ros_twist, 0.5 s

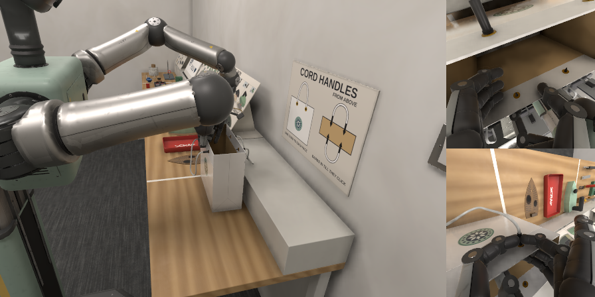R 493 197 211, -1 57 -82, 5 82 57, 0, tips 0 -11 130, 23 89 140, 0 7 133, -23 90 139. L 531 185 215, -38 -29 -88, -29 -86 41, 56, tips 0 38 145, 23 -36 146, 0 -36 147, -23 -36 146. Base. Camera 299 -759 659, 26 86 -45, 96 -27 4

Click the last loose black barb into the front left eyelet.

right_twist: {linear: {x: -0.012, y: 0.001, z: 0.002}, angular: {x: 0.00, y: 0.00, z: 0.00}}
right_gripper: {position: 0.000}
right_thumb: {thumb_x: 0.000, thumb_y: 0.005, thumb_z: -0.005}
right_index: {index_x: 0.000, index_y: -0.009, index_z: 0.005}
right_middle: {middle_x: 0.000, middle_y: -0.007, middle_z: -0.009}
right_ring: {ring_x: 0.000, ring_y: -0.004, ring_z: 0.003}
left_twist: {linear: {x: 0.009, y: 0.002, z: 0.002}, angular: {x: 0.00, y: 0.00, z: 0.00}}
left_gripper: {position: 0.060}
left_thumb: {thumb_x: 0.000, thumb_y: 0.000, thumb_z: 0.000}
left_index: {index_x: 0.000, index_y: 0.000, index_z: 0.000}
left_middle: {middle_x: 0.000, middle_y: 0.000, middle_z: 0.000}
left_ring: {ring_x: 0.000, ring_y: 0.000, ring_z: 0.000}
cmd_vel: {linear: {x: 0.000, y: 0.000}, angular: {z: 0.000}}
